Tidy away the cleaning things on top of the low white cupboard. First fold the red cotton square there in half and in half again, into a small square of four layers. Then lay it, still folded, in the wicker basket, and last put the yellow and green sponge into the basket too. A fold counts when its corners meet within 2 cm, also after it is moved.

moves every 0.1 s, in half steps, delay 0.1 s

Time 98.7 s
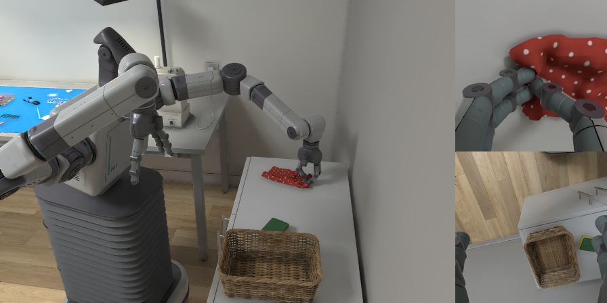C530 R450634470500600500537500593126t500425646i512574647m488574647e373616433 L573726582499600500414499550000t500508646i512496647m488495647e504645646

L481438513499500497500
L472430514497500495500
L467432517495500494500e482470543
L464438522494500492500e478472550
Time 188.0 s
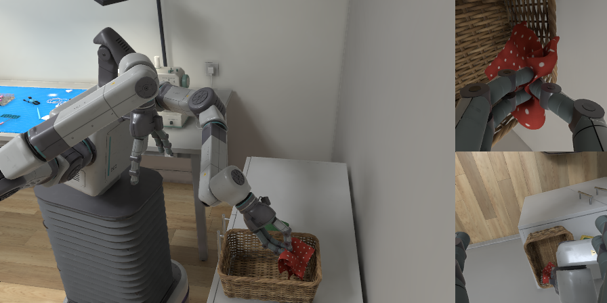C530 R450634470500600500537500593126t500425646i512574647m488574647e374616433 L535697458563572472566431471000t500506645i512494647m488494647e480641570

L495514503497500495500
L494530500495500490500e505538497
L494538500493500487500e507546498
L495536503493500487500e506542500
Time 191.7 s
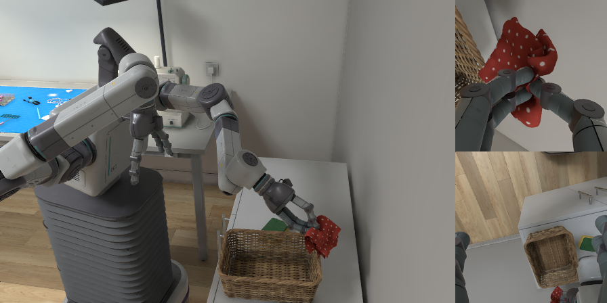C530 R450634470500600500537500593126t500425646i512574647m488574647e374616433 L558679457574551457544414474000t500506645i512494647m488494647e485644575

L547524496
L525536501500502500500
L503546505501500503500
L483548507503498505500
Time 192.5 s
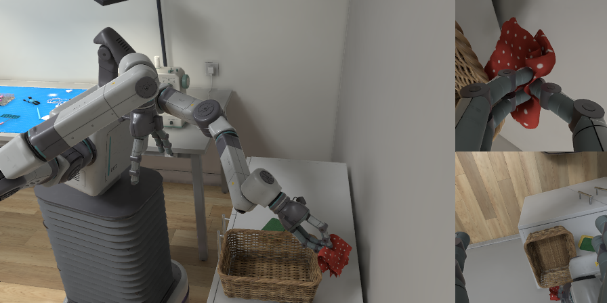C530 R450634470500600500537500593126t500425646i512574647m488574647e373616433 L558696457572556460549417473000t500506645i512494647m488494647e483651572

L454538513504492508500
L457542510504494508500
L463542510504494508500
L470538509504496508500
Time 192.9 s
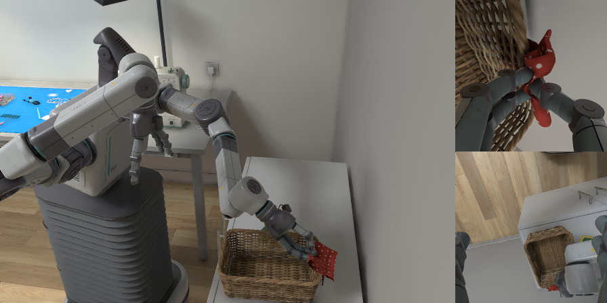C530 R450634470500600500537500593126t500425646i512574647m488574647e374616433 L550704458571561464554420473000t500506645i512494647m488494647e484653572

L476536509503498509500
L481532509503500509500
L484524505504500508500
L488512505503500505500
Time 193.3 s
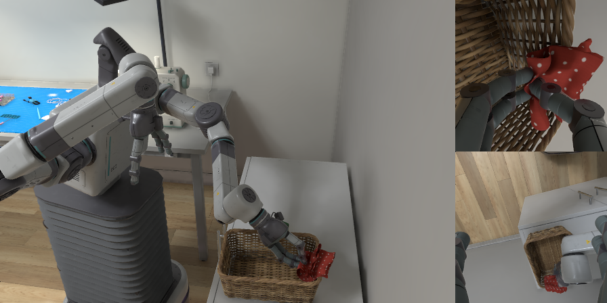C530 R450634470500600500537500593126t500425646i512574647m488574647e374616433 L546712460568566467559425472000t500506645i512494647m488494647e483656572

hold
hold
hold
hold
hold
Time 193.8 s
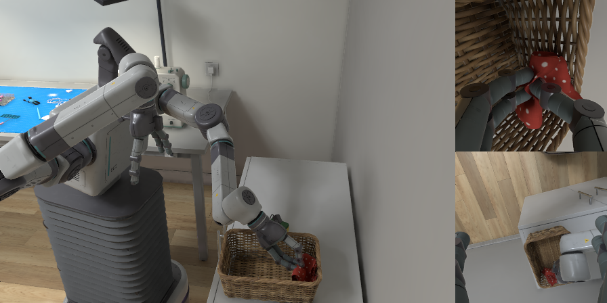C530 R450634470500600500537500593126t500425646i512574647m488574647e374616433 L545713460567567468561426471000t500506645i512494647m488494647e483656572

L490498505501500503500
L481500509504500508500
L473502513505500510500
L469504513507500513500
L467506513506500514500
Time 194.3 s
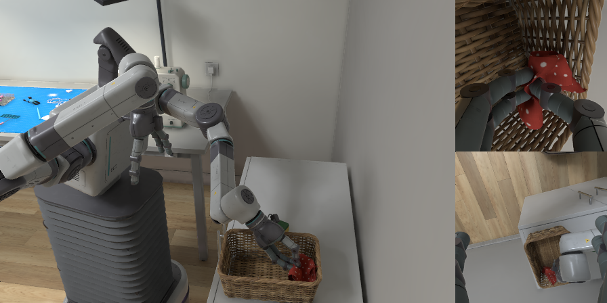C530 R450634470500600500537500593126t500425646i512574647m488574647e374616433 L541714461563571470564430469000t500506645i512494647m488494647e484655573

L467508513507500517500e495496494
L465510512509500519500
L463510510511500520500
L466510508511500520500
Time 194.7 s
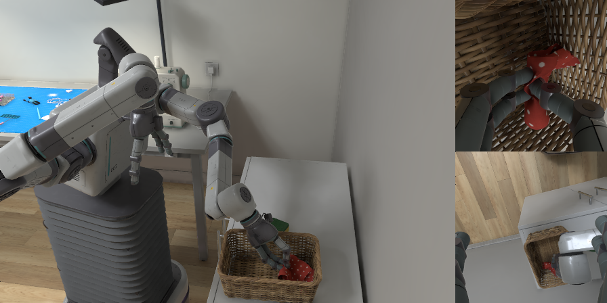C530 R450634470500600500537500593126t500425646i512574647m488574647e374616433 L533718463552582475574442465000t500506645i512494647m488494647e484654572

L467512506509500519500
L469510507507500517500
L473508506507500513500
L479506506503500509500
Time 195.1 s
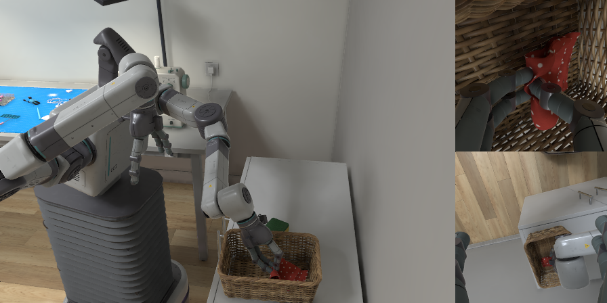C530 R450634470500600500537500593126t500425646i512574647m488574647e374616433 L527720464542588479579453462000t500506645i512494647m488494647e482655570

L484504505502500507500
L489500507
L494498505
hold
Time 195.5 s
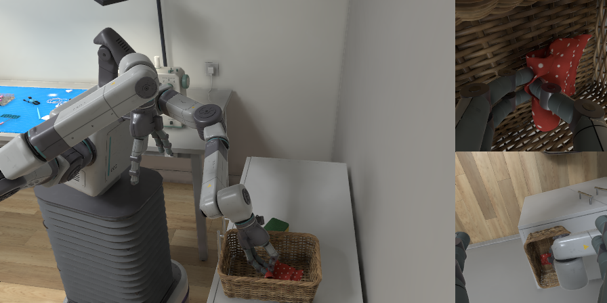C530 R450634470500600500537500593126t500425646i512574647m488574647e374616433 L524722464539590481581457461000t500506645i512494647m488494647e482656570

hold
L501482503499500496500
L505468504496500492500
L510460503495500490500
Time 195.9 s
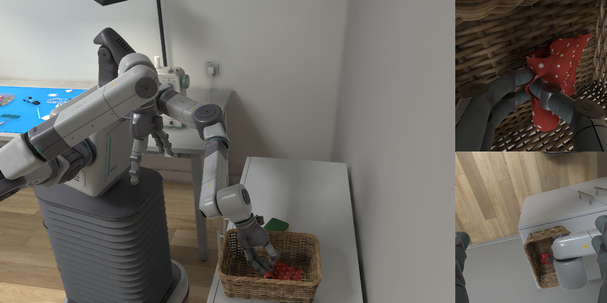C530 R450634470500600500537500593126t500425646i512574647m488574647e374616433 L525720464541589481580455461000t500506645i512494647m488494647e482654571

L511458504493500487500
L510462501493500487500e501480503
L510468501495500490500
L506478502
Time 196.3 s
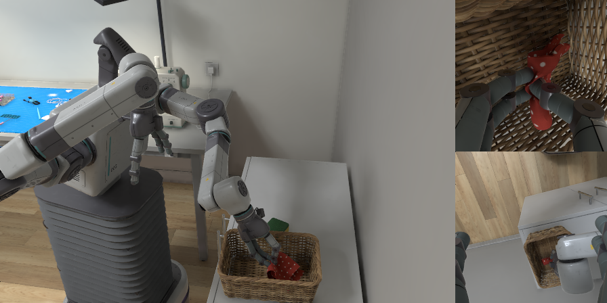C530 R450634470500600500537500593126t500425646i512574647m488574647e373616433 L528711464548584476576446463000t500506645i512494647m488494647e484650573

L501494503
L501508503501500503500
L499520502502500507500
L497526503503500509500
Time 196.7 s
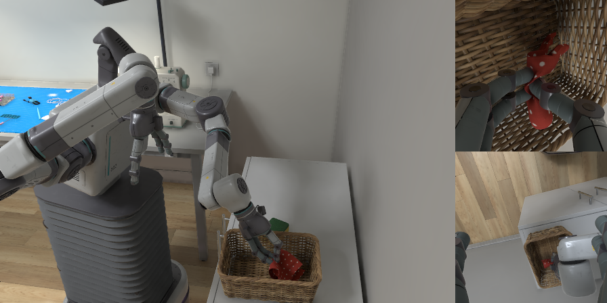C530 R450634470500600500537500593126t500425646i512574647m488574647e374616433 L528713463547585477577448463000t500506645i512494647m488494647e483651572

L497528503504500508500
L494526505504500508500
L494522505
L494516505501500504500
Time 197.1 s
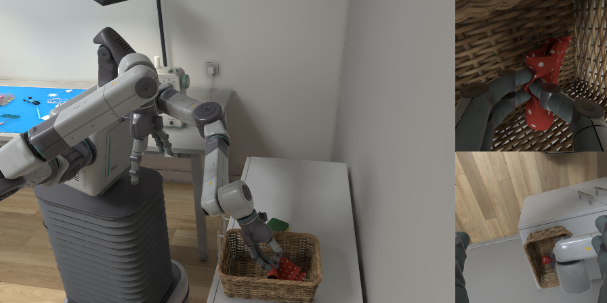C530 R450634470500600500537500593126t500425646i512574647m488574647e374616433 L528719463542588479580453462000t500506645i512494647m488494647e481655570

L495512503501500504500
L497504503501500503500
hold
hold
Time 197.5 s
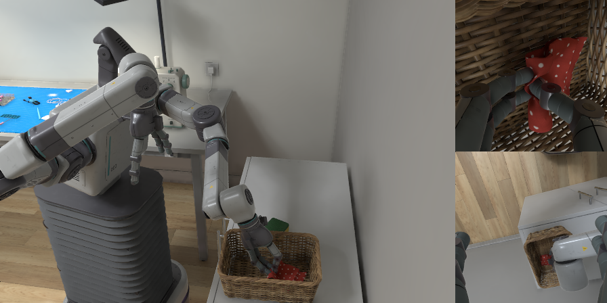C530 R450634470500600500537500593126t500425646i512574647m488574647e374616433 L527722463540589480580455461000t500506645i512494647m488494647e480656569

hold
hold
hold
L498494506
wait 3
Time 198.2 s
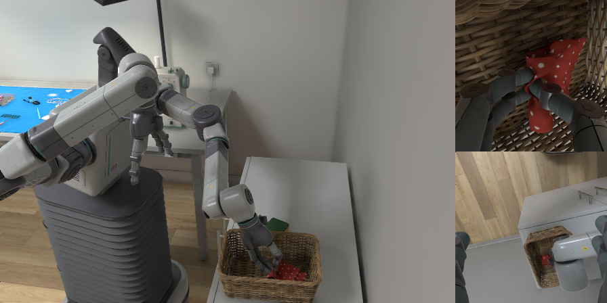C530 R450634470500600500537500593126t500425646i512574647m488574647e374616433 L527721464541589480580455461000t500506645i512494647m488494647e481656569

Lt500493497i500505498m500507497
L499496502t500503499i500496499m500497498
L501496503t500515500i500485500m500486499
L501494503t500518500i500482500m500483499
L501490504t500515500m500484500
L499488504m500492500
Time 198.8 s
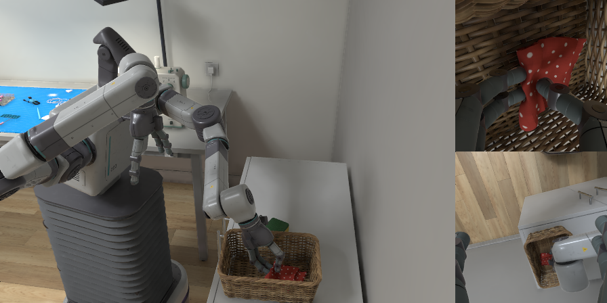C530 R450634470500600500537500593126t500425646i512574647m488574647e374616433 L528721463540589480580455461026t500522645i512479647m488479646e480656569

L501488503t500503500
L501490503
L501490503
L499490504
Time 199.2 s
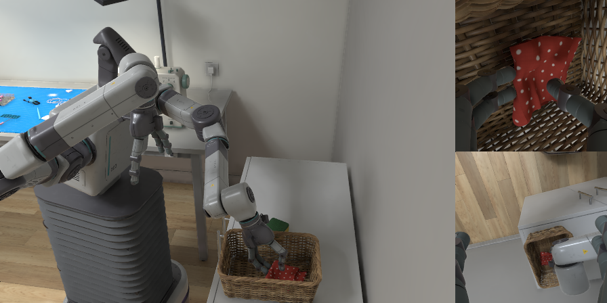C530 R450634470500600500537500593126t500425646i512574647m488574647e374616433 L528719463541589480580455461032t500525645i512476647m488477646e480656568

hold
L499494504
hold
hold
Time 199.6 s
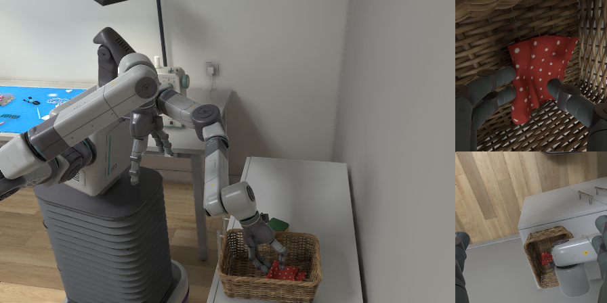C530 R450634470500600500537500593126t500425646i512574647m488574647e374616433 L529719463541589480580455461032t500525645i512476647m488477646e480655568

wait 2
L496496505
hold
L497496503
hold
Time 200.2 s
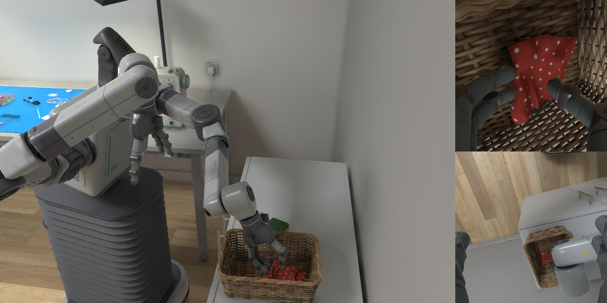C530 R450634470500600500537500593126t500425646i512574647m488574647e374616433 L528718463541589480580455461032t500525645i512476647m488477646e480655568

hold
hold
L498490506499504497500
L498486506499508497500
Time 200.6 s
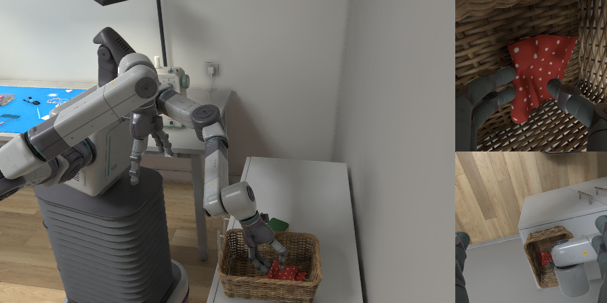C530 R450634470500600500537500593126t500425646i512574647m488574647e374616433 L528718463541589480580455461032t500525645i512476647m488477646e480655569

L505488504497510495500
L509494497497510495500
L512502495499508497500
L509508497498506499500
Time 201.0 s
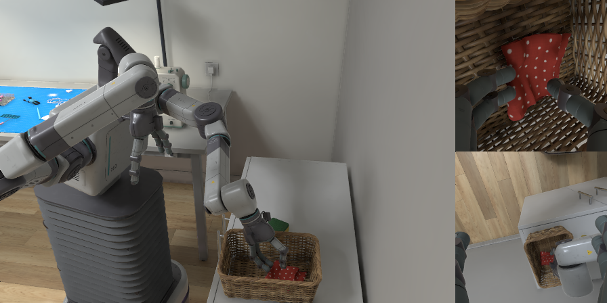C530 R450634470500600500537500593126t500425646i512574647m488574647e374616433 L530717462542588476576452456032t500525645i512476647m488477646e481655570

L507512498
L508514500499500497500
L508512500
L506512500
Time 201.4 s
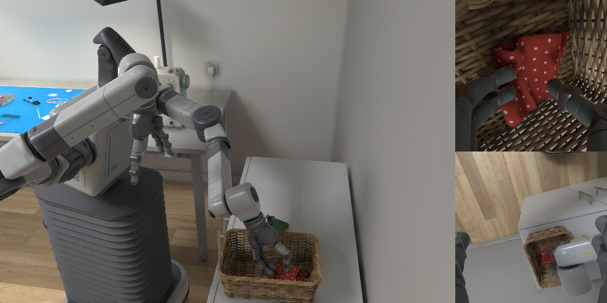C530 R450634470500600500537500593126t500425646i512574647m488574647e373616433 L532720461542587475575451455032t500525645i512476647m488477646e480658568

hold
L499500504
hold
Lm500499501
Li500498501
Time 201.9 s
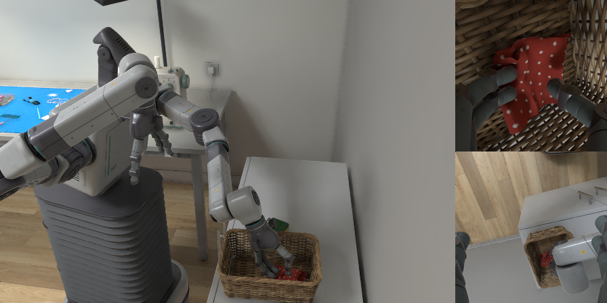C530 R450634470500600500537500593126t500425646i512574647m488574647e374616433 L533722461542587475575451456031t500525645i512477646m488477646e479659567

L499492504m500498501
L499486504
L499476504i500498500
L498466506i500499500m500500499
L494456506i500500499e503476505
